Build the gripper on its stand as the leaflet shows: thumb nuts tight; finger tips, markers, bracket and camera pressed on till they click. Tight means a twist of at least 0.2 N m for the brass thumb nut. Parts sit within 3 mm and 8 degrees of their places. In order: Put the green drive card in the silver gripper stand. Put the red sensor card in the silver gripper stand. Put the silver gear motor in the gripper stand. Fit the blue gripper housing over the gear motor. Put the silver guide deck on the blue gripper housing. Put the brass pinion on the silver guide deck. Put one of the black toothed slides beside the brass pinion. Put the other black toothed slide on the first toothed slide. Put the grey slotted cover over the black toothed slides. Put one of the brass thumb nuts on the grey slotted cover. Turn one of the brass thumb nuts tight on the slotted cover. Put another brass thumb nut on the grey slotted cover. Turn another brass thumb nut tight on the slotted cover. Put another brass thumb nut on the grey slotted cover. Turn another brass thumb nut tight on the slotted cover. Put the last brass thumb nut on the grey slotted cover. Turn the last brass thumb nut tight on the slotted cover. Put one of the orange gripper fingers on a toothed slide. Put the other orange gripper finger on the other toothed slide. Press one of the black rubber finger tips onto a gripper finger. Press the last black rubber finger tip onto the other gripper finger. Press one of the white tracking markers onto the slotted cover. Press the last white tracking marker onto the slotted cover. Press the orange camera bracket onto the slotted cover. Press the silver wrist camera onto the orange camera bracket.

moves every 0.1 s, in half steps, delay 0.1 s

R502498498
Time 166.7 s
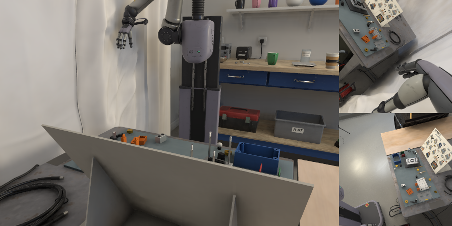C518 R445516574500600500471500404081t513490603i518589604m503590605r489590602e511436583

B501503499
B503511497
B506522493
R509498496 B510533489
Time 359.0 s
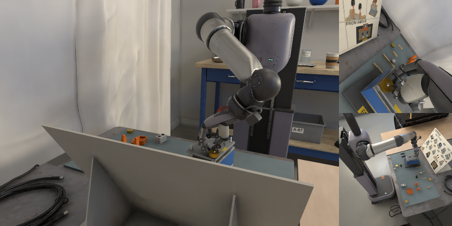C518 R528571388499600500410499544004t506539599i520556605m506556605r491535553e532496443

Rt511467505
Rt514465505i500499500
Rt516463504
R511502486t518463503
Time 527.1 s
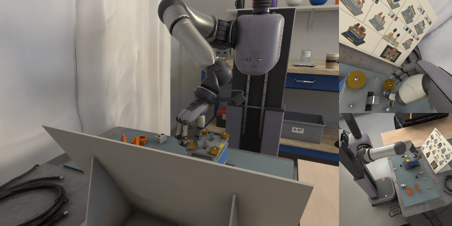C518 R515570397501600500410501457017t513524604i520555606m505553605r492536547e502483463

R504498499500632502500
R502498498500632502500
R502498498500630502500
R502498498500622500500
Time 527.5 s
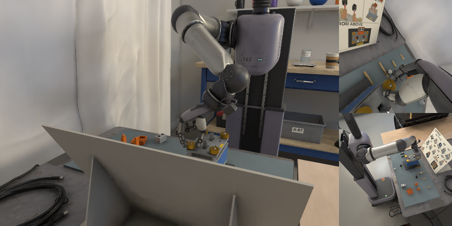C518 R515570397500600500406500535017t513524604i520554606m505553605r492536547e513490453

R502498498500602500500
R502498500500574500500t502510497i499493498m500496498
R502498500500540502500t500502500i500499500m500499500
Rt500499500i500501500m500501500
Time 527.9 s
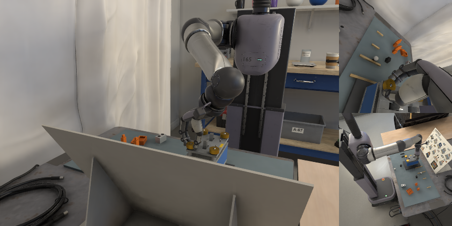C518 R515570397501600500441500581018t513524604i520555606m505553605r492536547e521500448

R502498500500504502500t500497500i500502500m500502500
Rt501496500i500503500m500503500
Ri500504500m500504500
Rt500498500
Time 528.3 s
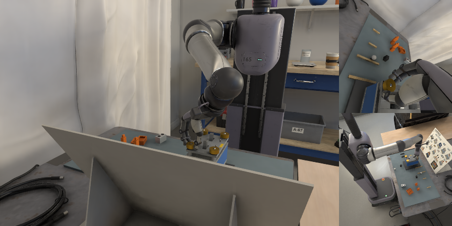C518 R515570397500600500444500583024t513520605i520558606m505556606r492536547e522501447

Rm500503500r500499503
Rr500498505
Ri500500499r500498505
Rr500499505
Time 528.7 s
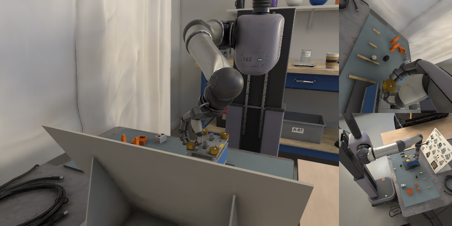C518 R515570397500600500444500583028t513519604i520560606m505560606r492534550e522501447

Rr500500504
hold
Rr500500502e524474493
Re533464486
